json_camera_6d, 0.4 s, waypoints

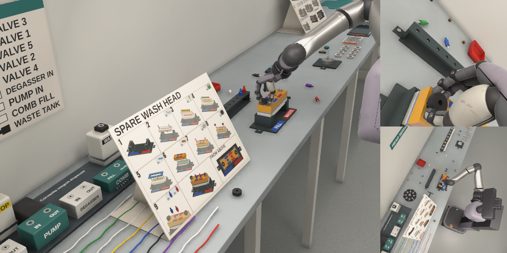R 258 -90 1488, 6 89 45, -69 -29 66, 19, tips 13 23 104, 20 54 105, 5 56 105, -8 34 50. Base. Camera 711, -5 -89 -45
{"arm": {"position": [0.258, -0.090, 1.488], "rotation": [-0.717, 0.346, -0.605, -0.694, -0.285, 0.661], "gripper": 0.019, "thumb": [0.013, 0.023, 0.104], "index": [0.020, 0.054, 0.105], "middle": [0.005, 0.056, 0.105], "ring": [-0.008, 0.034, 0.050]}, "base": [0.000, 0.000, 0.000]}

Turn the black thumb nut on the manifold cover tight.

{"arm": {"position": [0.257, -0.089, 1.488], "rotation": [-0.969, -0.067, 0.238, 0.242, -0.453, 0.858], "gripper": 0.003, "thumb": [0.014, 0.039, 0.100], "index": [0.019, 0.046, 0.103], "middle": [0.005, 0.046, 0.102], "ring": [-0.008, 0.035, 0.048]}, "base": [0.000, 0.001, 0.000]}
